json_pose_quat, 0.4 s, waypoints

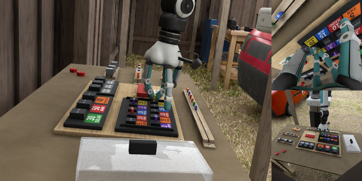R 514 163 911, 14 -1 -99, 99 -4 14, 2, tips 0 -8 145, 93 -30 143, 6 8 146, -6 7 146, -92 -30 144. Base. Camera 592 1028 1153, -3 -96 -26, -100 0 8
{"arm": {"position": [0.514, 0.163, 0.911], "rotation": [0.050, 0.719, 0.691, 0.048], "gripper": 0.002, "thumb": [0.000, -0.008, 0.145], "index": [0.093, -0.030, 0.143], "middle": [0.006, 0.008, 0.146], "ring": [-0.006, 0.007, 0.146], "little": [-0.092, -0.030, 0.144]}, "base": [0.000, 0.000, 0.000]}

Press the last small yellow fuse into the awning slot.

{"arm": {"position": [0.514, 0.163, 0.899], "rotation": [0.049, 0.719, 0.691, 0.047], "gripper": 0.006, "thumb": [0.000, 0.012, 0.131], "index": [0.090, -0.029, 0.145], "middle": [-0.006, -0.008, 0.133], "ring": [0.005, -0.009, 0.133], "little": [-0.089, -0.029, 0.145]}}
